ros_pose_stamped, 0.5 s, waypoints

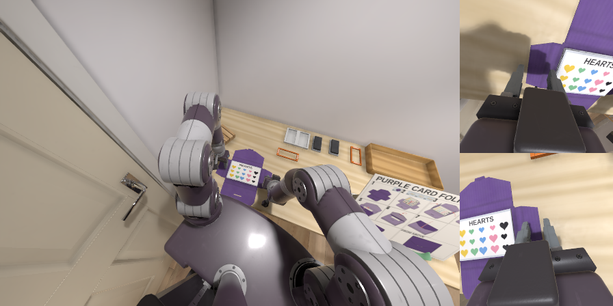R 389 44 816, 60 23 -77, 28 -96 -6, 30. L 316 314 811, 3 -5 -100, 28 -96 6, 50. Base. Camera -1 41 1580, 44 30 -84, 56 -83 0
right_pose: {position: {x: 0.3889, y: 0.0439, z: 0.8158}, orientation: {x: -0.932, y: -0.124, z: -0.331, w: 0.078}}
right_gripper: {position: 0.0296}
left_pose: {position: {x: 0.3161, y: 0.3143, z: 0.8112}, orientation: {x: 0.989, y: 0.143, z: 0.010, w: 0.027}}
left_gripper: {position: 0.0500}
base: {forward: 0.0000, left: 0.0000, turn_left: 0.000}

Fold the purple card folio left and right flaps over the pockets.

right_pose: {position: {x: 0.3829, y: 0.0492, z: 0.8024}, orientation: {x: -0.932, y: -0.124, z: -0.331, w: 0.078}}
left_pose: {position: {x: 0.3183, y: 0.3111, z: 0.7965}, orientation: {x: 0.989, y: 0.147, z: 0.009, w: 0.017}}
base: {forward: 0.0000, left: 0.0001, turn_left: 0.000}
